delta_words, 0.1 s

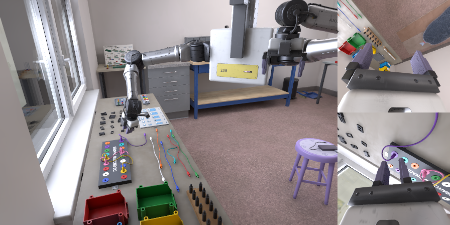R -253 529 1085, -33 88 34, 57 47 -67, 26. L 367 152 706, 0 100 0, 87 0 -49, 94. Base. Camera 634, -1 37 93, 100 4 0

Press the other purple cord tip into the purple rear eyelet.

R right 12 away 4 tipaway 7 ccw 6 tipright 3 L right 0 B500500500
